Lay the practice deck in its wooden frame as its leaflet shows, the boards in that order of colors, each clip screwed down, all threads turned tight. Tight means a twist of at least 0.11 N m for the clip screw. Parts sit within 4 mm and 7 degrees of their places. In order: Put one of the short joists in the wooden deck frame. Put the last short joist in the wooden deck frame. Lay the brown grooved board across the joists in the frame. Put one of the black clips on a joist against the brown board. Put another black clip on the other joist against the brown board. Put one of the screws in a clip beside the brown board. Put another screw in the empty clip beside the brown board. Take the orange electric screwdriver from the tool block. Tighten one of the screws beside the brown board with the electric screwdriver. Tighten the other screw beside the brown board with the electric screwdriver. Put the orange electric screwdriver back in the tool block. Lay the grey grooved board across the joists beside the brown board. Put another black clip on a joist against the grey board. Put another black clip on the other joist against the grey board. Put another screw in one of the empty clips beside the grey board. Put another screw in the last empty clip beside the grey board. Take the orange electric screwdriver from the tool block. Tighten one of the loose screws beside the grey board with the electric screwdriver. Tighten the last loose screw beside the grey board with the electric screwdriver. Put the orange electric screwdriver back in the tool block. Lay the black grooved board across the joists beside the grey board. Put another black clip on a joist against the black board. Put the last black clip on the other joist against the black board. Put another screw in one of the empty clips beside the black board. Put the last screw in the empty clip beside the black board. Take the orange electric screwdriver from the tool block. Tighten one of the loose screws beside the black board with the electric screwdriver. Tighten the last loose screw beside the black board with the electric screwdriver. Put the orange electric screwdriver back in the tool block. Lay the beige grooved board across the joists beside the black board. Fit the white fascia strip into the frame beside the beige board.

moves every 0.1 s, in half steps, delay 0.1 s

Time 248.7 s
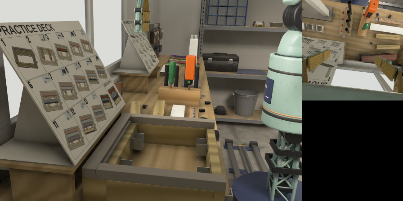C516 R488517597500600500485500401176e579358592

hold
B500500504
B500500515
B500500529
B500500544
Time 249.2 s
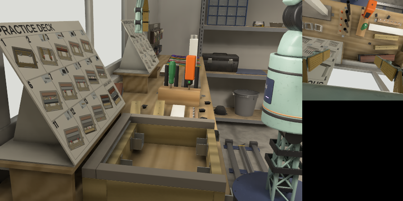C516 R487517589500600499489499401176e579358588

B500500555
B500500564
B500500570
B500500573
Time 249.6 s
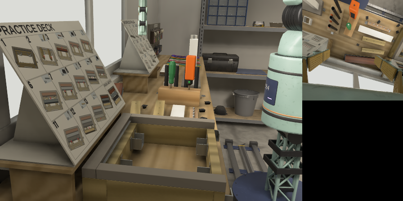C516 R491517549500600500510500401176e580358569

B500500571
B500500567
B500500560
B500500550
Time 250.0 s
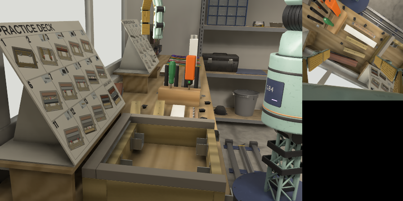C516 R502517513500600501530501405176e586358550

B500500538
B500500524
B500500510
hold
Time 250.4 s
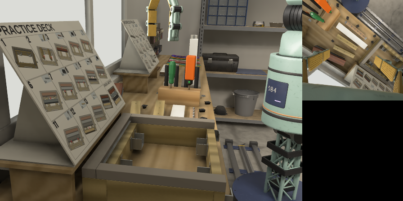C516 R507517502500600501536501407176e589358543

hold
hold
hold
hold
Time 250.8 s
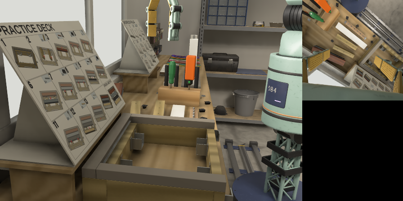C516 R506517503500600500535500406176e589358543

R500506500e500508500
R500520500e500520500
R500534500e500532500
R500542500e499540498
R500552500e497544497
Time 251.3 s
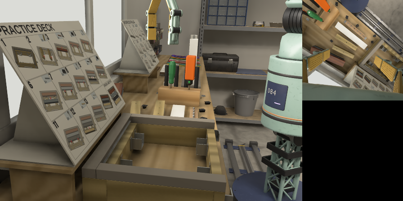C516 R506524503500600500535500406176e588364543

R500552500e497544497
R500544500e500542498
R500536500e502540500
R500538500e502540500
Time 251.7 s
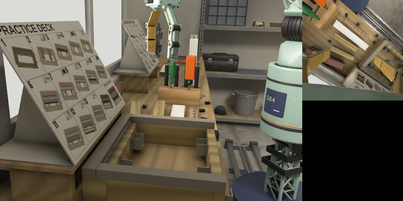C516 R506534503500600500535500406176e588374543

R500540500e500540500
R500540500e500540498
R500538500e502540500
R500540500e502540500
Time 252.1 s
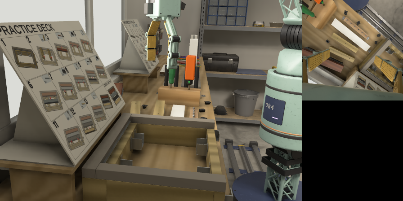C516 R506542503500600500535500406176e588383543

R500540500e500540498
R500540500e500540498
R500536500e502540500
R500528500e508538502
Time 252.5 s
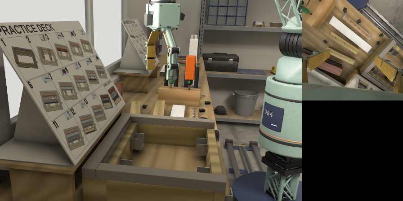C516 R506551503500600500535500406176e588391543

R500518500e506524501
hold
hold
hold
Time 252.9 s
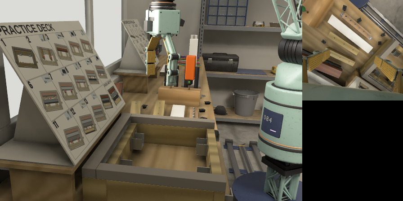C516 R506553503500600500535500406176e589394543

hold
hold
R501504504500490500460
R502510511500480500460
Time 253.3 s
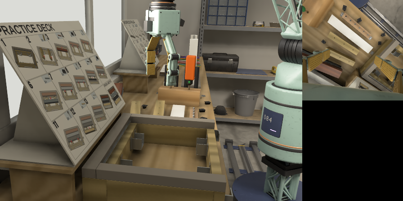C516 R506554503500600500536500407176e588394543

R500516516500466500460
R501520523500452500460
R502524527500446500460
R502524529500446500460
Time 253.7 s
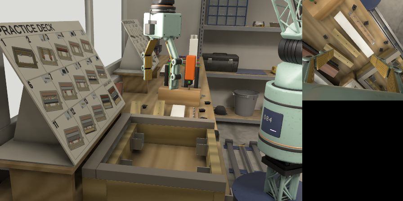C516 R507557507500600500562500422139e587395545

R502524527502446500460
R502522527502446500460
R502524527500446500460
R502524527500446500460
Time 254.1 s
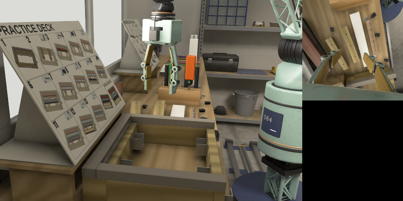C516 R507563513500600500589500454081e584396547

R501524523500452500500
R503524521502458500500
R501528515502472500500
R501526506500486500500
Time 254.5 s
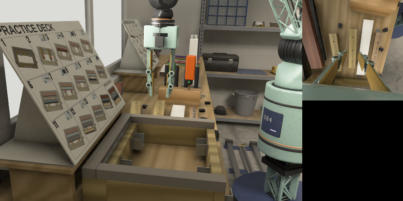C516 R508569518500600500599500489048e582397548

R499524504500494500500
R500516502
hold
hold
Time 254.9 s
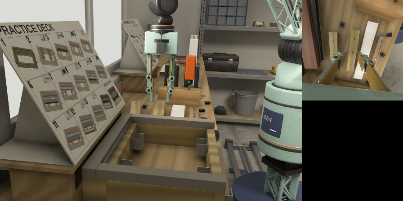C516 R507573519500600500600500491048e579399547

hold
hold
R502516500
R502532500
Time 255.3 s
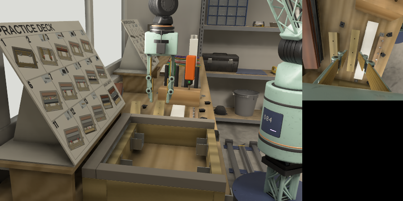C516 R508573519500600500600500491048e579400547

R500538500
R500534500
R500532500
R498530500
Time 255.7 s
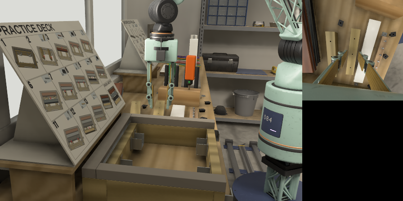C516 R508581519500600500600500491048e574403545

R500522500
R500514500
R500504500500500502500
hold
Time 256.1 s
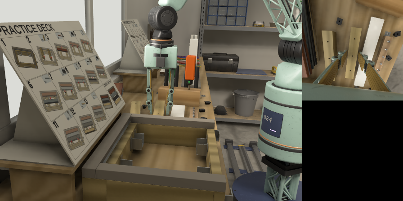C516 R507585519500600500600500491048e572405545

hold
R500500500500500500460
R500502500500500500460
R500500500500500500460
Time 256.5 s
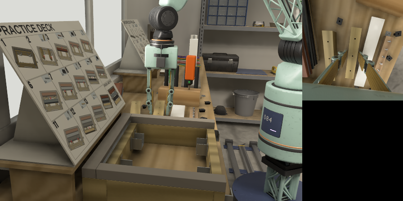C516 R507585519500600500600500491045e572405545

R500500500500500500460
R500500500500500500490
R500500500500500500490
R500500500500500500490
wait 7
R501472494500504500500
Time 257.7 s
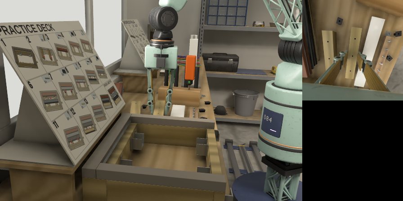C516 R507585519500600500600500491037e572405545

R500442484500510500500
R501422459500520500500
R498422436500532500500
R499426424500538498500
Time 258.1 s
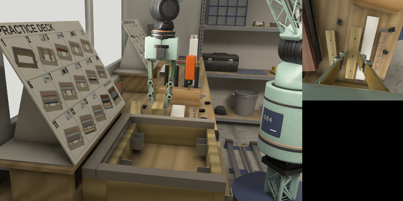C516 R508570511499600500597501476037e581399543

R498434420500538500500
R497450413498536500500
R498462409498536500500
R498476403498538500500
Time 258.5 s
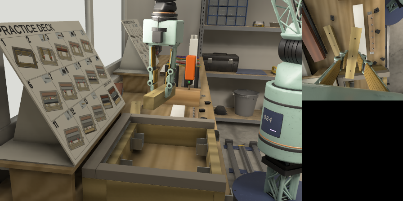C516 R507559492500600501586501449037e586398536

R499484397496538501500
R498494395496538501500
R498500393496538501500
R498502391498538501500
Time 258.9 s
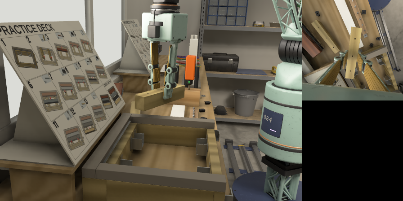C516 R507556472500600501570501428037e585404524

R498500391498536501500
R496500392496536501500
R498502393496538501500
R498500391496538501500
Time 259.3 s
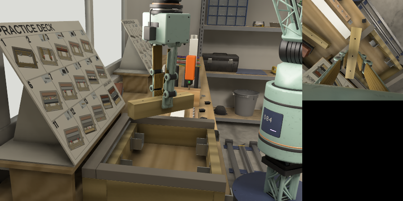C516 R506556446500600502543501410037e584412510

R498502391496538501500
R496502392496538501500
R498500393495538503500
R498500391497536503500
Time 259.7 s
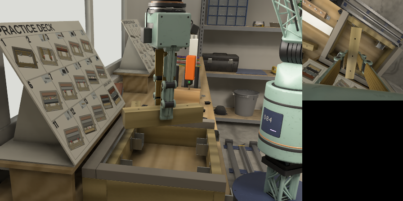C516 R506557425501600502518501402037e582423496

R498502393498536501500
R498518401496536501500
R498532420496532501500
R499536452495520503500
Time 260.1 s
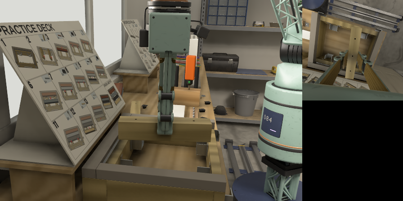C516 R506560401501600502488502401037e580438483

R498532483
R498522501
R499514504
R499506504
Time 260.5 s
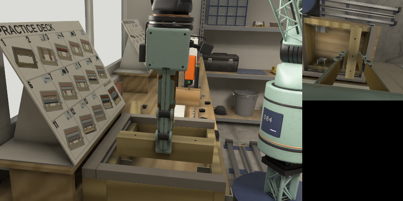C516 R505565398499600500485500401037e579440482

R500500502
hold
hold
R500504500
R500510500
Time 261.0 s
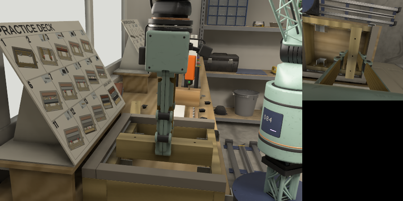C516 R505566399499600500485500401037e579440481

R500516502
R501520502
R500522500
R500522500
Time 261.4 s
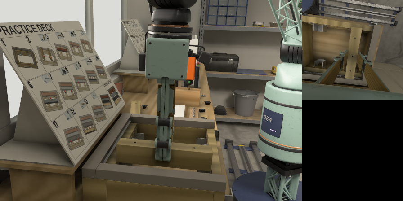C516 R505570399499600500485500401037e579442481

R500524500
R500526500
R500528500
R500528500
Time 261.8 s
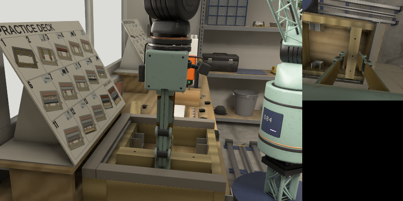C516 R505577399500600500485500401037e578444480

R500524500
R500516500500500500511
R500506500
hold
